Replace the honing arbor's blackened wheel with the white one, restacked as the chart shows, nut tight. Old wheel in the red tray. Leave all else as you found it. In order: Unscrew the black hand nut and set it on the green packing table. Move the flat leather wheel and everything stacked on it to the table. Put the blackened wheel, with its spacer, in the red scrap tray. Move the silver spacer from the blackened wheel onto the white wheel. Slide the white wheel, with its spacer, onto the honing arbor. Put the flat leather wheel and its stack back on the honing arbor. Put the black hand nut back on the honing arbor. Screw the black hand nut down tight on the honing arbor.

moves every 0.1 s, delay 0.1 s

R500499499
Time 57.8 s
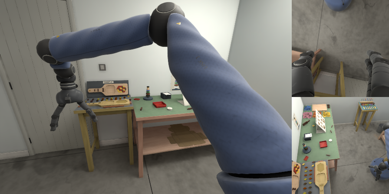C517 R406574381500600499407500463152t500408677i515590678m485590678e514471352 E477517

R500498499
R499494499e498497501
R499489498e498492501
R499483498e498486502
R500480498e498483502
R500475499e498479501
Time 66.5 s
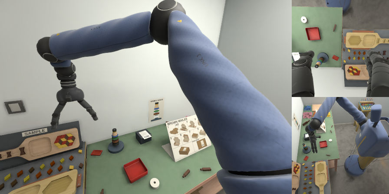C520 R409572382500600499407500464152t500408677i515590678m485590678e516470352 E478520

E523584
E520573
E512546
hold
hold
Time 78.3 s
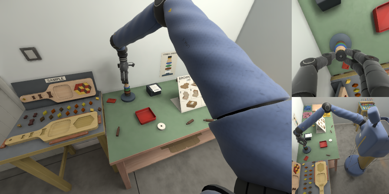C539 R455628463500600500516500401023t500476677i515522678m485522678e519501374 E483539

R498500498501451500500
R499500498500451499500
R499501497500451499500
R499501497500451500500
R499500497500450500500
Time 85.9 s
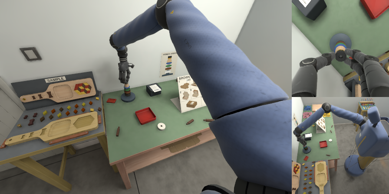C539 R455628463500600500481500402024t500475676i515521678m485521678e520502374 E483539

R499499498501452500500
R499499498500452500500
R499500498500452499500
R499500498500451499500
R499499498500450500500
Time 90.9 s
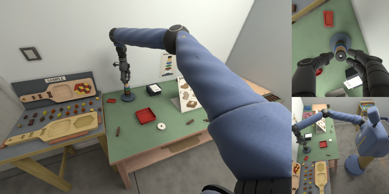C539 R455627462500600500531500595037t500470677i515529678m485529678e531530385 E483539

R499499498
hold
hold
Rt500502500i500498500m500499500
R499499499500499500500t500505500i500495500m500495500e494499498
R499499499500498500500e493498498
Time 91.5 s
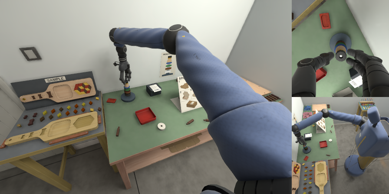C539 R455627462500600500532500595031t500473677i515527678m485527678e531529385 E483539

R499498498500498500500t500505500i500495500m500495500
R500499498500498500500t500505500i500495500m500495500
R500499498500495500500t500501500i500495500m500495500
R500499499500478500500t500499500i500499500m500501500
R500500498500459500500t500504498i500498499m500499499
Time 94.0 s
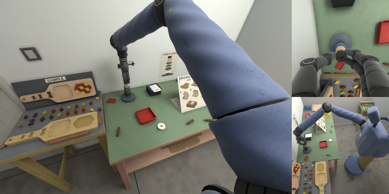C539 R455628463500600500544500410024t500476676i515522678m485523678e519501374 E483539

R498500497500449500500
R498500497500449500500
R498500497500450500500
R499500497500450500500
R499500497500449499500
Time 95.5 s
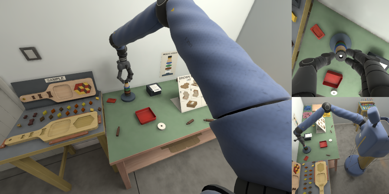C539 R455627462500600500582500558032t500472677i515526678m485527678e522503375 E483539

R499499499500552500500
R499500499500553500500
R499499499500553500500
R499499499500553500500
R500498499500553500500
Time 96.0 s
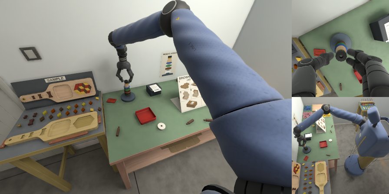C539 R455627463499600500594501466037t500469677i515529678m485529678e527512380 E483539

R500499498500553499500
R500499498500554499500
R499499498500554500500
R500499499501553500500
R500499499501553500500
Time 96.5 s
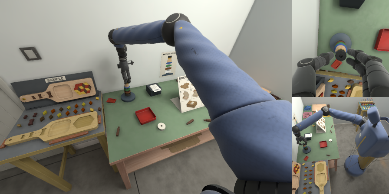C539 R455627463500600500525500403037t500469677i515529678m485529678e530522383 E483539

R500499498500553500500
R500499498500553500500e495516503
R500499498500552500500
R500499498500551500500
R500498498500549500500e495512501
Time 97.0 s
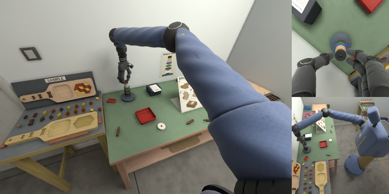C539 R455627463500600500436500423037t500469677i515529678m485529678e531529385 E483539

R500499498500549500500e494507500
R500498497500549500500e494505500
R499498497500548500500e494506500
R499499498501548500500e494504500
R499499498501549500500e494504500
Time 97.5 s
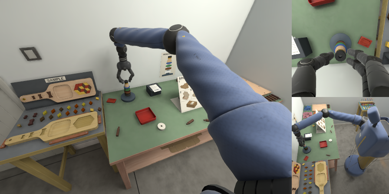C539 R455627463500600500400500501037t500469677i515529678m485529678e531530385 E483539

R500498498500549500500e495503499
R500498498500548501500e495503500
R499498498500548501500e495504500
R499499497500548500500e493506500
R499499497500548500500e493504500
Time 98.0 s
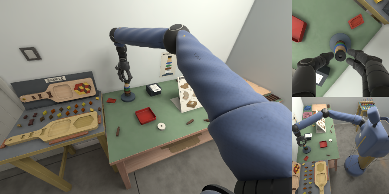C539 R455627462500600500437500578037t500469677i515529678m485529678e532530385 E483539

R499499498501549500500e494503500
R499498499501549500500e493504500
R499498498500549500500e494504499
R499498498500548500500e494504499
R499499498500534500500
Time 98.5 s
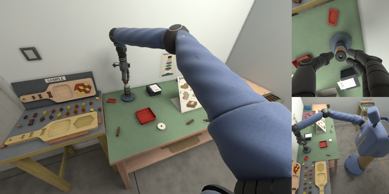C539 R455627462500600500520500598037t500469677i515529678m485529678e531529385 E483539

R499499498500515500500
hold
R500498499501500500500
hold
hold
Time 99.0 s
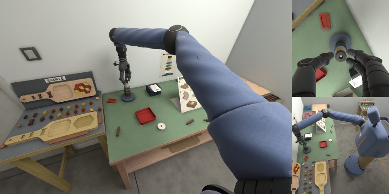C539 R455627462500600500533500594037t500469677i515529678m485529678e532530385 E483539

hold
R499497498500499500500t500506500i500494500m500495500e492500499
R500496498e493495498
R500496498500498500500t500506500i500494500m500495500
Rt500502500i500494500m500495500
R500499499500498500500t500500499i500494500m500495500
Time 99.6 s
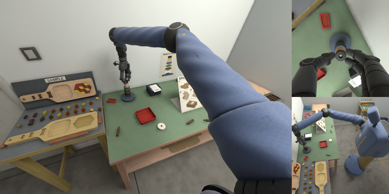C539 R455626462500600500531500595027t500475677i515524678m485524678e531528385 E483539

R500499499500495500500t500502499i500499499m500500499
R500500498500477500500t500508498i500497499m500498499
R500500497500459500500t500512496i500494497m500495498
R500500498500449500500t500514495i500491497m500492498e492491497
R500500499500447500500
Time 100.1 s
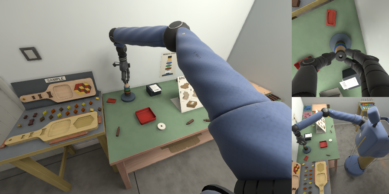C539 R455627462500600500482500598023t500476676i515522678m485522677e531525384 E483539

R500500499500446499500t500512496
R500500499500447499500e489489495
R500500500500447500500
R500500500500447500500
R500500500500447500500
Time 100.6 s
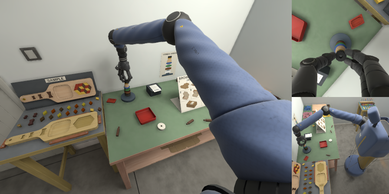C539 R455627463500600500413500549023t500476676i515521678m485522677e529517382 E483539

R499500500500447499500e485489494
R499500500500447499500
R499500499500447500500e485486493
R499500499500447500500
R499500499500447500500
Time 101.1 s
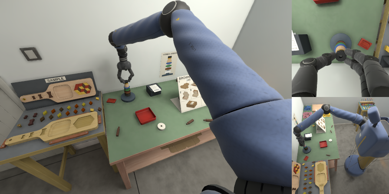C539 R455627463500600500410500457023t500476676i515521678m485522677e524507378 E483539

R498500499500447500500
R498500499500447500500
R498499499501449500500
R498500498501451500500
R498500498500450500500
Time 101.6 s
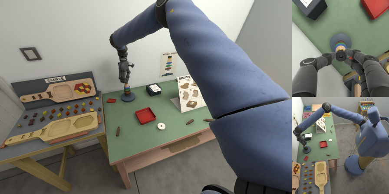C539 R455627463500600500482500402023t500476676i515521678m485522678e519500374 E483539

R498500498500450500500
R498500498500449500500
R499500497501449500500
R499500497501450500500
R499500497500450499500
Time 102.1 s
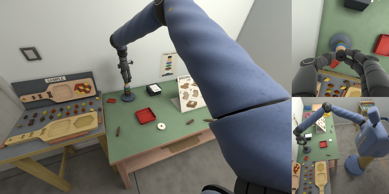C539 R455627463500600500567500426023t500476676i515521678m485522678e519500373 E483539

R499500497500450499500
R499500497500450500500
R500500497500449500500
R500500497500449500500
R500500497500450500500
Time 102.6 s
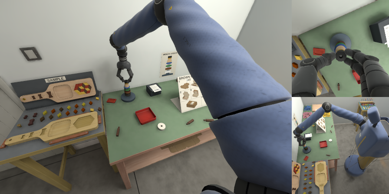C539 R455627463500600500600500509023t500476676i515521678m485522678e519499373 E483539

R500500498500450500500
R500500498500456499500
R500500498500474499500
R500500498500491500500
hold
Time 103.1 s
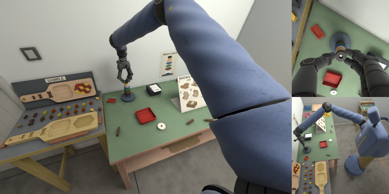C539 R455627463500600500571500570023t500476676i515521678m485522678e519500373 E483539

hold
hold
R500498499e499510504
R500496499e500511505
R500496498e499510504
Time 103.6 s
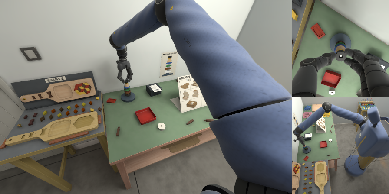C539 R455626463500600500571500570023t500476676i515521678m485522678e521501374 E483539

hold
hold
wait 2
R500498499t500506498i500496499m500496499
R500499499t500499500i500499500m500499500e497510504
Rt500498500i500502500m500502500e497510504
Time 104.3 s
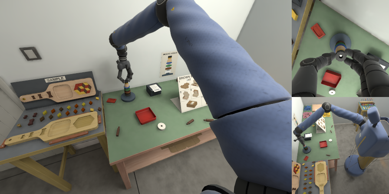C539 R455626462500600500571500570025t500475677i515522678m485522678e521501374 E483539

R500498499t500498500i500503500m500503500
Rt500497500i500504500m500504500
R499498498500504500500t500496500i500506500m500505500
R499499498500521500500t500496500m500504500
R499499499500541500500t500498500m500503500
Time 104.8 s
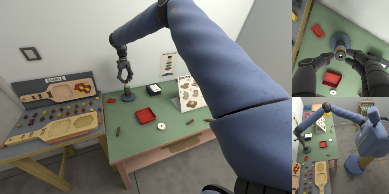C539 R455626463500600500579500561036t500470677i515528678m485528678e522503375 E483539

R500499499500551500500
R500499499500553500500
R499499498500553500500
R499499498500554500500
R499498499500553500500
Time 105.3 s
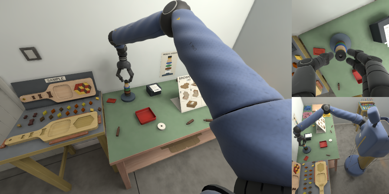C539 R455626463500600500595500470038t500469677i515529678m485529678e527513380 E483539

R499499499500553500500
R500499499500553500500
R500499498500553500500
R500499498500554500500
R500498498500553500500
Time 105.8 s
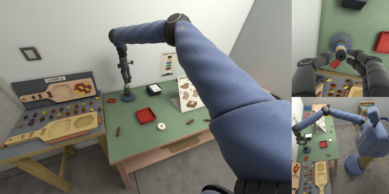C539 R455626463499600500529500404038t500469677i515529678m485529678e530522383 E483539

R500499498500553500500
R500499499500553500500
R500499498500552500500e493515503
R500499498500551500500
R499498498500550500500e492509501
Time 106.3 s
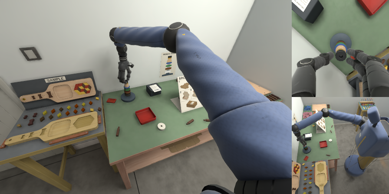C539 R455626463500600500439500421038t500469677i515529678m485529678e532529385 E483539

R500499497500549500500e493505500
R499498497500549500500e494502499
R500498497500549500500e494504500
R500499498500548500500e493505500
R499499498500548500500e493506500
